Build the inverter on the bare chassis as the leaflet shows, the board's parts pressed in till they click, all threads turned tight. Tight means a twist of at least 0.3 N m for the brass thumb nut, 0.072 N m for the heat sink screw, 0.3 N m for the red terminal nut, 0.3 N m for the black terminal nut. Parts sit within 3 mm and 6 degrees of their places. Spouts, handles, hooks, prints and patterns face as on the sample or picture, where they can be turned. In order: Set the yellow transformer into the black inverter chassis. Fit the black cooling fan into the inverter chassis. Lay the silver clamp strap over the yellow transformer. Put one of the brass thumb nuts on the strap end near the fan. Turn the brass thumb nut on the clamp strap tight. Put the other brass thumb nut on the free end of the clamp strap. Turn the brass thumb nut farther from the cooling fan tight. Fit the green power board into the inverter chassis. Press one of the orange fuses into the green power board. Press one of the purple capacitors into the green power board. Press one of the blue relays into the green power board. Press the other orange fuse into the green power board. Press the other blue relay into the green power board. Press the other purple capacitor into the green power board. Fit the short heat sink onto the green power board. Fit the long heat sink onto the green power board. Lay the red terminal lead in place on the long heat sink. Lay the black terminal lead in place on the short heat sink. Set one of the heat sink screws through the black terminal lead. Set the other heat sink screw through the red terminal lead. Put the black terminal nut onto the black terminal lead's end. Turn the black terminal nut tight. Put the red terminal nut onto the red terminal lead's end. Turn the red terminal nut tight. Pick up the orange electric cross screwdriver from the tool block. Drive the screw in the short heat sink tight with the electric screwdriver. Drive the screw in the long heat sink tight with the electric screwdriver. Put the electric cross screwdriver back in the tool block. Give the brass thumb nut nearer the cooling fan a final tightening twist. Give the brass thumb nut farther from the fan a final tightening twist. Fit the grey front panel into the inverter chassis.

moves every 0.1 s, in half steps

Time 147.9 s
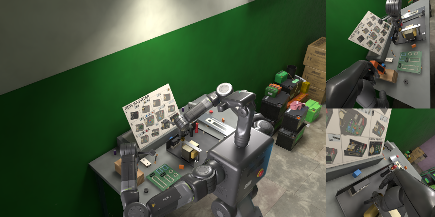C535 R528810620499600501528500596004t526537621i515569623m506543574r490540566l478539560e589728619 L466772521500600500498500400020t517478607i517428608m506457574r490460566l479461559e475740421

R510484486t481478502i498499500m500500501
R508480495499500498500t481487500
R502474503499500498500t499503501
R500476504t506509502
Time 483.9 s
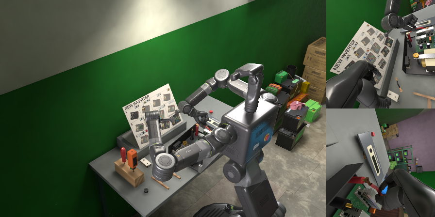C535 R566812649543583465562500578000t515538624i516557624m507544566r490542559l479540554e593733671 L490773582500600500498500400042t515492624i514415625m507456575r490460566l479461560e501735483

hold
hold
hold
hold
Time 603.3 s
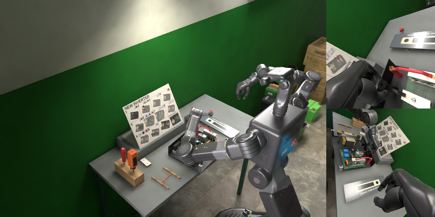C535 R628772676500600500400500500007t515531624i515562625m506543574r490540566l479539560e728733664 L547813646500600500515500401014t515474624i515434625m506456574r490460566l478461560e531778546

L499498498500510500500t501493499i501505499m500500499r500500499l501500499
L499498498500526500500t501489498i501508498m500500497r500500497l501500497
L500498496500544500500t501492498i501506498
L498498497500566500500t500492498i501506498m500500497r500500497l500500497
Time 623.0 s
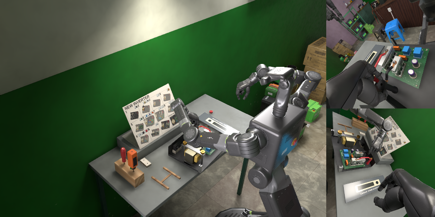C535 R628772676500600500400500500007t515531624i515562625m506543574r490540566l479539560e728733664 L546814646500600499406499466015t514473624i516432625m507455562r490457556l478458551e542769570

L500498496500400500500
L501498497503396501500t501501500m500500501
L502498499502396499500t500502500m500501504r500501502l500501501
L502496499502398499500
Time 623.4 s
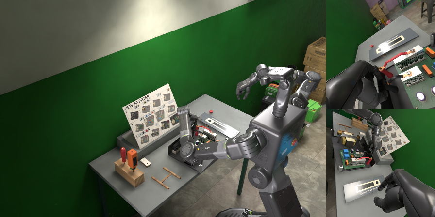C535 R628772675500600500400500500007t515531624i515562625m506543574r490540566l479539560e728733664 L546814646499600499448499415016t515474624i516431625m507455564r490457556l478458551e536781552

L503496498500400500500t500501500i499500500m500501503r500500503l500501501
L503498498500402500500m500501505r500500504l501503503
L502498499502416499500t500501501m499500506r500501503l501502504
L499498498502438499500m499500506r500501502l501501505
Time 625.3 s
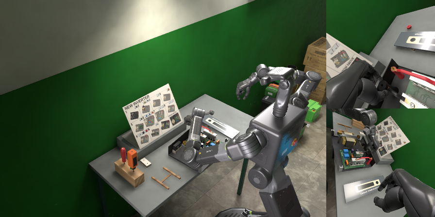C535 R629772675500600500400500500007t515531624i515562625m506543574r490540566l479539560e728733664 L547813646500600500528500404013t515473625i515434626m506457574r490460566l478461559e540788548

L499498498500502500500t501494499i501505499
L499498498500506500500t502488497i502510497m500500497r500499498l501500498
L501498497500522500500t501486496i502511496r500500497
L501498497500542500500t501491498i501507498m500500497l501500497
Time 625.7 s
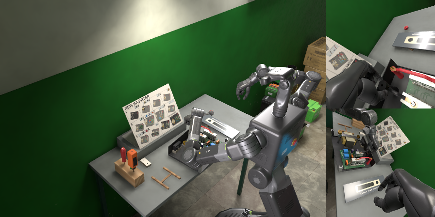C535 R628772676500600500400500500007t515531624i515562625m506543574r490540566l479539560e728733664 L547813646500600500524500403011t515473625i515436626m506457573r490460564l479461558e539787548

L501498497500568500500m500500497r500500497
L501498497500588500500m500500497r500500497l500500498
L499498498502598499500t500492498m500500497r500500497l500500498
L499498498501602497500t500491498i501509498m500500497r500500497l500499498
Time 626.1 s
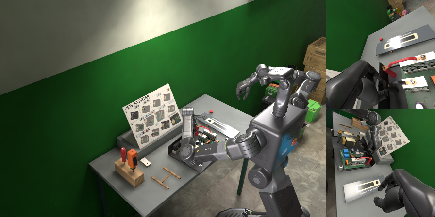C535 R628772675500600500400500500007t515531624i515562625m506543574r490540566l479539560e728733664 L546814646500600499462499408011t515472625i515435626m507456569r490460561l479461555e535781550

L501498497500602500500t500489497i501511497m500500497l501499498
L501498497500602500500t500487497i502512496m500500497r500499498l500499498
L501498497502602499500t500489497i502511497m500500497l500499498
L501498497502598499500t499493498i501508498m500499498
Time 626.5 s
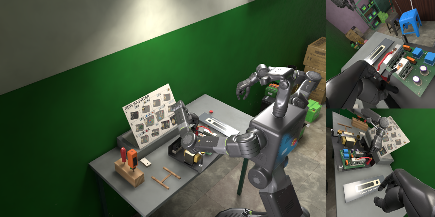C535 R628772676500600500400500500007t515531624i515562625m506543574r490540566l479539560e728733664 L547814646500600499409500459011t515472624i515435625m507456565r491459558l479460552e539772565

L500498496500580500500t499492498r499499499l500499499
L500498496501558502500t500490497i502510497m500499499
L498498497501532502500t500488497i502512497
Lt500493498i501508498r500499499
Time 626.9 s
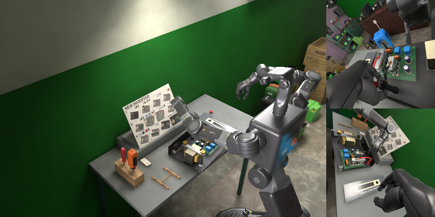C535 R629772676500600500400500500007t515531624i515562625m506543574r490540566l479539560e728733664 L547814646500600500400500502012t515472624i515435625m507455563r490459557l478459552e547762579

hold
Lm500500501r500499500
Lt500495499i501506498
Lt500498500i500502500m500500501
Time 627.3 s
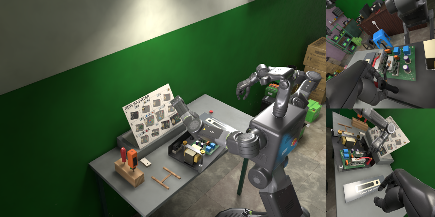C535 R628772676500600500400500500007t515531624i515562625m506543574r490540566l479539560e728733664 L547814646500600500400500502012t515472624i515434625m507455564r490458557l478459552e547762579

L500498496500496500500t500501500i501500500m500500499
L500500496500488500500t500502500i500499500m500500499
L500502496500476500500t500502500i500499500
L501500497500448500500t500503500i500498500
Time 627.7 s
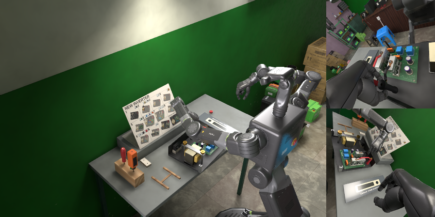C535 R628772676500600500400500500007t515531624i515562625m506543574r490540566l479539560e728733664 L546814646500600500400500493015t515473624i515432626m507455563r490458557l478459552e545765576

L501498497500418500500i500497500e452556414
L500498496500402500500i500498500m500501503r500500502l500501501
L501498494502396499500m500501507
L502496496502396499500m500502507r500502506l500502505
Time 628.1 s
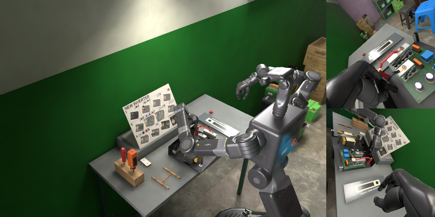C535 R628772675500600500400500500007t515531624i515562625m506543574r490540566l479539560e728733664 L546814646499600499433499425017t515476624i515430626m507456568r490458559l478460553e536776557

L503498498502398499500m499500506r500501504l500500504
L504498500502398499500m499500505r500500504l501501503e512546459
L502498499502398499500m500500502r500500502l501500502
L499498498500410500500m500500502r500500502
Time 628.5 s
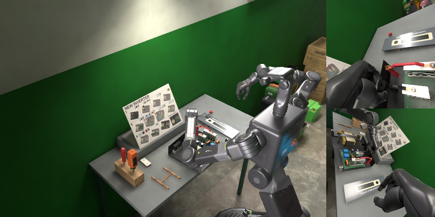C535 R629772676500600500400500500007t515531624i515562625m506543574r490540566l479539560e728733664 L547814646500600500501500400017t515476624i515430626m506457573r490459564l479461557e537785547

L499498498500428500500r500500502l500500502
L499498498500454500500r500500502
L499498498500480500500r500501501l500500502
Lr500501501
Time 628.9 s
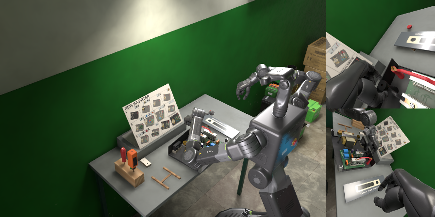C535 R629772676500600500400500500007t515531624i515562625m506543574r490540566l479539560e728733664 L546814646500600500529500404017t515476624i515430626m506457574r490459566l478461559e540788548

hold
hold
L501496497
hold
L502496499
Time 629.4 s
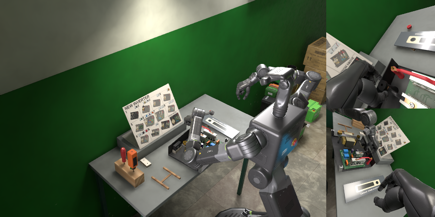C535 R628772675500600500400500500007t515531624i515562625m506543574r490540566l479539560e728733664 L547814646500600500529500404017t515476624i515430626m506457574r490460566l478461560e540788548

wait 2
Li500502500
Lt500495500i500506500
Li500506500
L501496497500502500500i500507499
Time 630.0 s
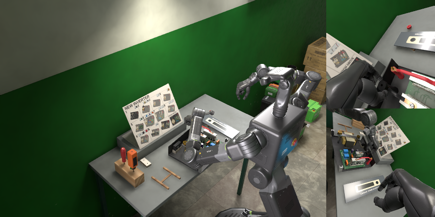C535 R628772676500600500400500500007t515531624i515562625m506543574r490540566l479539560e728733664 L547814646500600500529500404012t515473624i515434626m506457574r490460566l478461560e540788548

Lt500501500i500507500
L499498498500502500500t501497499i501506499
L499498498500506500500t501490498i502511497m500499498r500500498l501500498
L500498496500522500500t502484495i503515494m500500497r500500497
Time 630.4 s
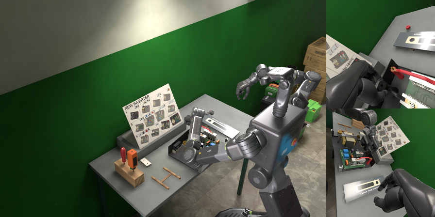C535 R628772676500600500400500500007t515531624i515562625m506543574r490540566l479539560e728733664 L547813646500600500527500404011t515473624i515436626m506457574r490460566l478461560e539788548

L500498496500542500500t501483495i502515494m500500497l501500497
L500498496500568500500t501483495i502517494m500500497r500500497
L501498497500590500500m500500497r500500497l500500498
L499498498502600499500t501485496m500500497r500500497l500500498
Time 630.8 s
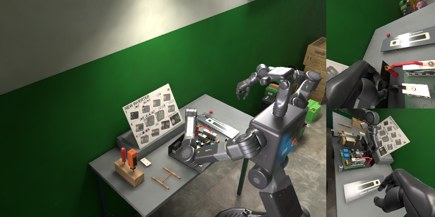C535 R628772675500600500400500500007t515531624i515562625m506543574r490540566l479539560e728733664 L547814646499600499479499402009t515471624i515436625m506456569r490460562l479460556e536783548

L498498497502600499500m500500497r500500497l500500498
L498498497500600500500
L499498498500602500500t500485496m500500497r500499497l500499498
L499498498499602498500
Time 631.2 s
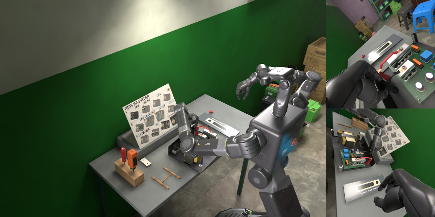C535 R629772676500600500400500500007t515531624i515562625m506543574r490540566l479539560e728733664 L547814646499600500425499434009t516471624i515436625m506456567r490460559l479460554e537775560

L501498497499598498500t499485496m500500497l500499498
L500498496500580500500
L500498496500560500500t498485496m500499498r500499499l500499498
L500498496498534501500
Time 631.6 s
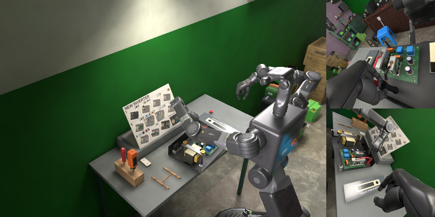C535 R629772676500600500400500500007t515531624i515562625m506543574r490540566l479539560e728733664 L547814646501600500400501497009t517471624i515436625m506456563r490459557l478459552e546764577

hold
Lr499499499
hold
Lt498489497i502514496
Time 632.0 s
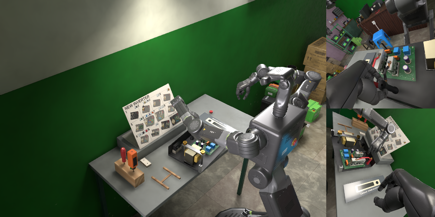C535 R628772675500600500400500500007t515531624i515562625m506543574r490540566l479539560e728733664 L547814646500600500400500502010t516471624i515436625m506455562r490458556l478458551e547762579

L498498497500498500500t500496499i501505499r501500500
L498500497500496500500t500501500i500499500
L498500497500490500500t500502500i500499500
L500500496500476500500t500502500i500499500
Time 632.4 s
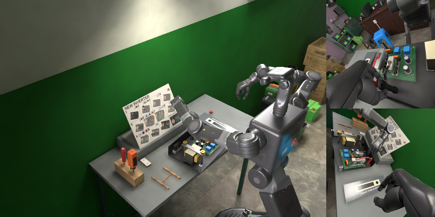C535 R629772676500600500400500500007t515531624i515562625m506543574r490540566l479539560e728733664 L547814646500600499400500499012t516472624i515434626m506455562r491458556l478458551e546763578

L500500496500446500500t500503500i500499500
L500500496500418500500t500504500i500497499
L500498496502402499500i500497499
L501498497503396501500
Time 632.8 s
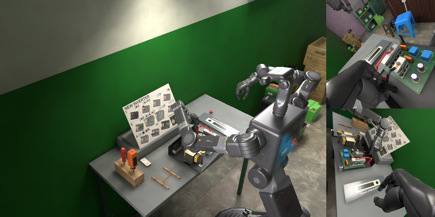C535 R628772675500600500400500500007t515531624i515562625m506543574r490540566l479539560e728733664 L546814646500600499415499448018t516476624i515431625m506455562r491458556l478458551e538775562

L501498497502394499500m500500501r500501501l500500501
L503498498502398499500m500501505r499501502l500500503
L503498498500398500500m500502507r499501506l500501503
L503498498500398500500t499500500m500502507l501502505
